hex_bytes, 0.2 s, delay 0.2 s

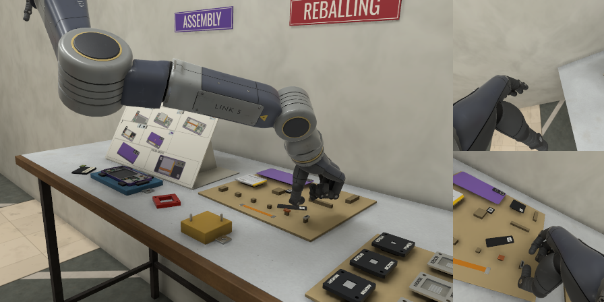R 166 288 685, -10 98 14, 80 0 60, 11, tips 17 28 106, 17 66 107, 7 44 74, -10 41 65, -22 40 57. L -608 -111 1265, 0 100 0, -40 0 -92, 96, tips 15 12 123, 21 -106 124, 4 -106 125, -13 -107 122, -28 -104 102. Base. Camera 335, 0 25 97, 100 -1 0

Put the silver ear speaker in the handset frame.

7E980F8878348036FBE428018108008008008008008008008008008008008008007FC803800800800800000800800800800800800800800800800800800800800800800800800
